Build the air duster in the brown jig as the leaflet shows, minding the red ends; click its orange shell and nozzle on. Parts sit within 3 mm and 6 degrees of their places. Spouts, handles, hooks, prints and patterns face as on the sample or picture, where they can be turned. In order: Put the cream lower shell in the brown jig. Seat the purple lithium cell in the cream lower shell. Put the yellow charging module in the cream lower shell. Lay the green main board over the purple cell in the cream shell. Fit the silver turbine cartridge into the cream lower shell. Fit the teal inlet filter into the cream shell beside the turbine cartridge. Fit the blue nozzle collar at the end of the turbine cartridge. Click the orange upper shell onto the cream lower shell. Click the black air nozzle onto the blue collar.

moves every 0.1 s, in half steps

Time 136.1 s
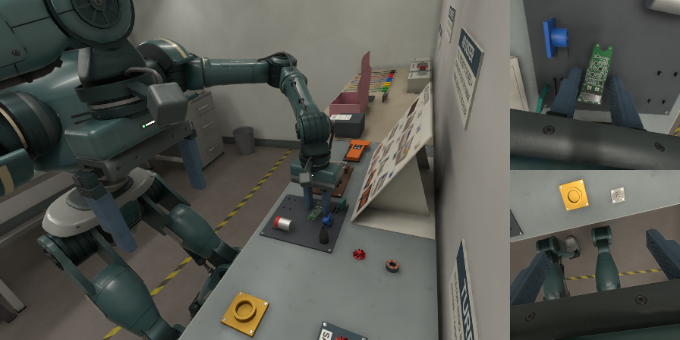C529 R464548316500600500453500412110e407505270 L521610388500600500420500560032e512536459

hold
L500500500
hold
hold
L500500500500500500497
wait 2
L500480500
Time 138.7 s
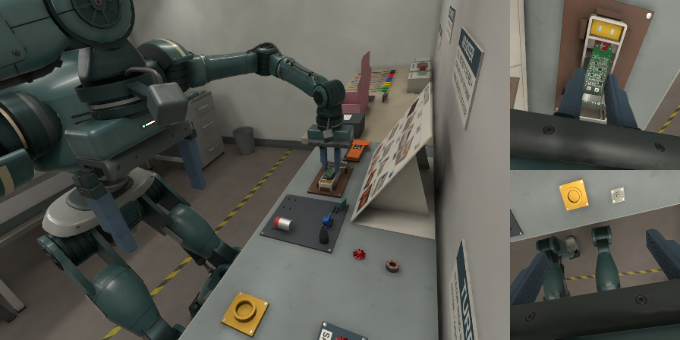C529 R464548316500600500453500412110e407505270 L537602421500600500412500548023e502530484

L500504500
L500508500
L500508500
hold
hold
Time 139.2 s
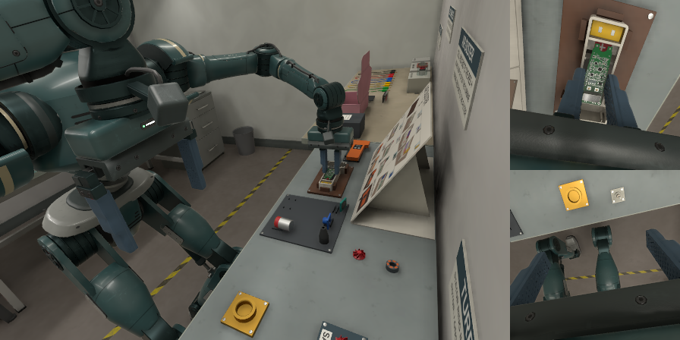C529 R464548316500600500453500412110e407505270 L537604421500600500412500548023e502530484

hold
L498500499500500500509
hold
L500500500
hold
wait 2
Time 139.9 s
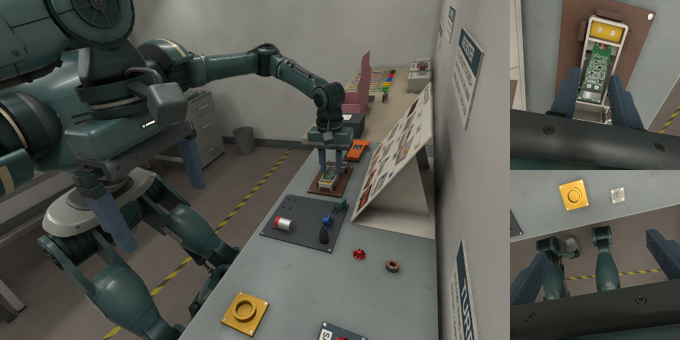C529 R464548316500600500453500412110e407505270 L537604421500600500412500548032e502530484

L498480499
L494462492500500500503
L475458468500502500500
L453472444500504500507
L435486423502506501500e524496460
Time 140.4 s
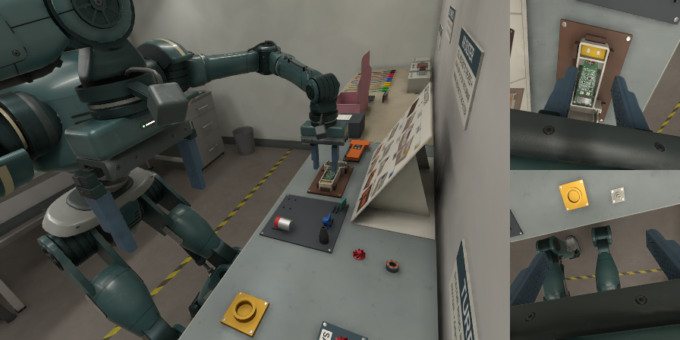C529 R464548316500600500453500412110e407505270 L531596413500600500413500550040e503529483

L427496413502506501504e529498448
L424500411e531500437
L422500409500504500505
L422500409500506500500
L422502409500506500504
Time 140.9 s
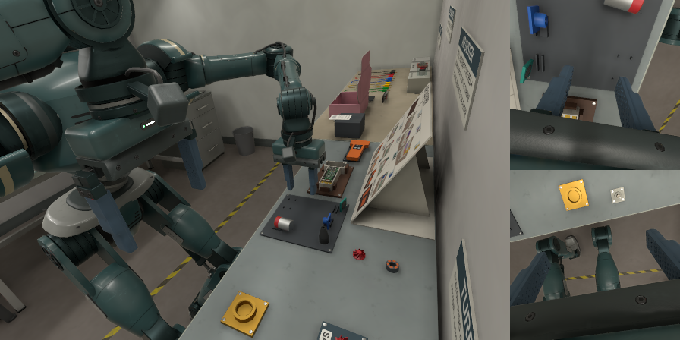C529 R464548316500600500453500412110e407505271 L511596390500600501416500554053e511530465

L427504416500506500500
L435508423
L456520449499502502500
L478532476499502502500
L495524493
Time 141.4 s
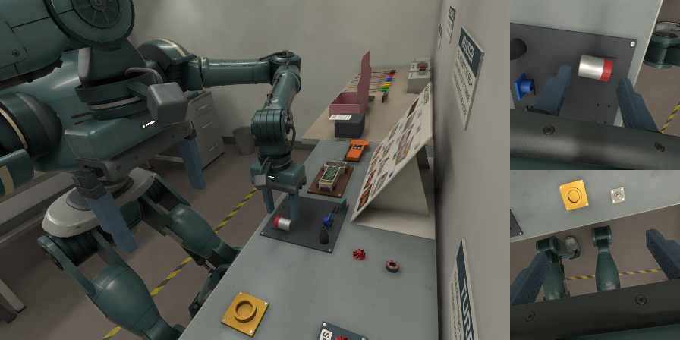C529 R464548317500600500453500412110e407505271 L499601376500600500417500556053e514534448

L500510497
L500500500
hold
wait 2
L502502501500500500494
L502508501
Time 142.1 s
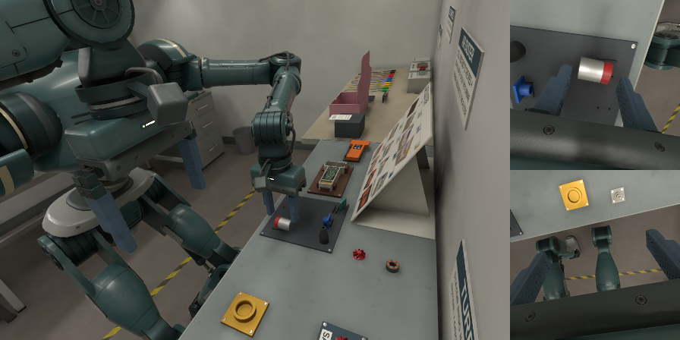C529 R464548316500600500453500412110e407505271 L499601376500600500417500556048e514535448

L502512501500498500500
L500512500
L500512500
L500512500
L500510500
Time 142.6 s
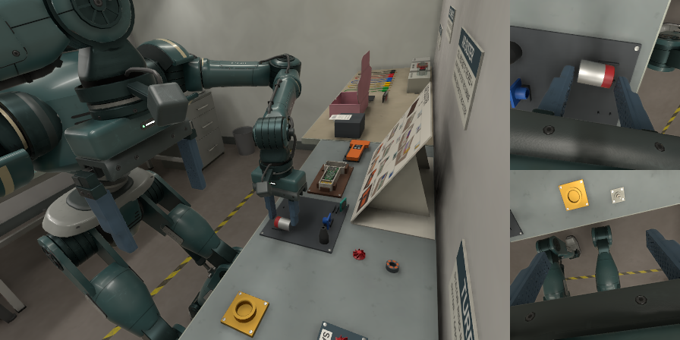C529 R464548316500600500453500412110e407505270 L499604376500600500417500555047e513536448

hold
hold
L500500500500500500487
hold
hold
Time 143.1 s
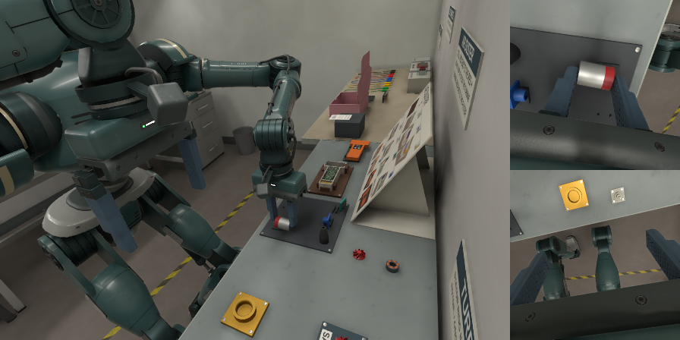C529 R464548316500600500453500412110e407505271 L499605376500600500417500556039e513537447

hold
hold
L500500500500500500494
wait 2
L500480500e503482500
L502458501
L505442507500494500500
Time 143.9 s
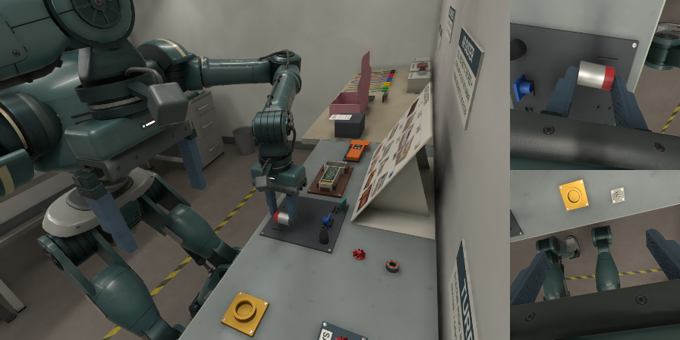C529 R464548316500600500453500412110e407505271 L499599376500600500417500555039e514534448

L511440515500484500500
L523456528500456500500
L533478539500428500500
L538494548500414500500
L539498552500412500500e489494556
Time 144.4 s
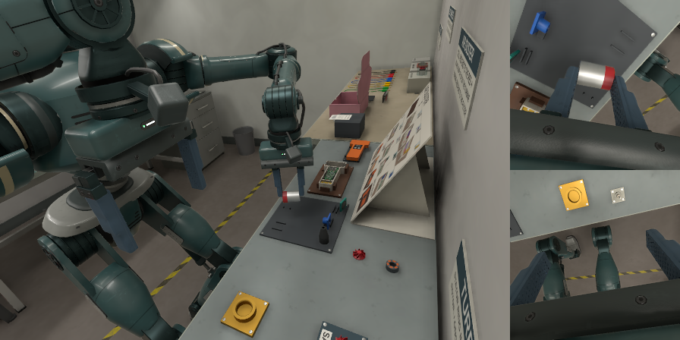C529 R464548316500600500453500412110e407505270 L507592385500600500400500505039e513530458

L541500554500412500500
L542500552501412498500
L542500552503412500500
L542498552502414501500
L541500554500414500500
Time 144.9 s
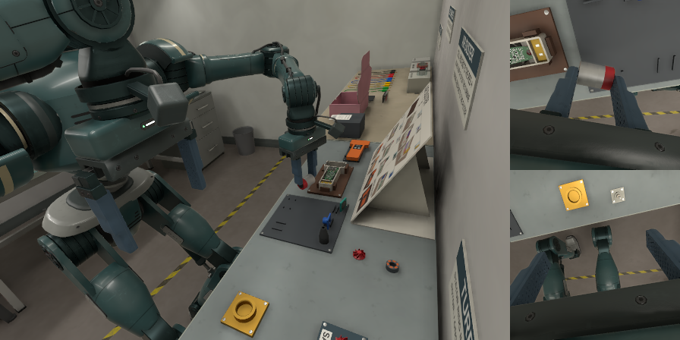C529 R464548316500600500453500412110e407505270 L517592399500600500426500433039e509530471

L542500555501412498500e481492547
L541500554501412498500
L542498552500412500500
L542500552500412500500
L541500554500412500500
